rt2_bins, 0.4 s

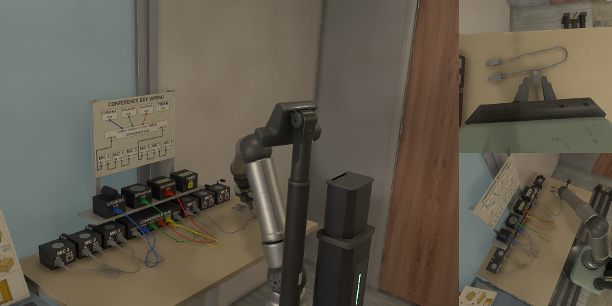R 443 -367 45, 3 -50 -87, -100 -6 -1, 25. Base. Camera -650 1101 806, 62 -73 -28, -76 -65 4

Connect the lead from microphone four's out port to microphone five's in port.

0 128 128 110 129 129 122 197 128 128 128
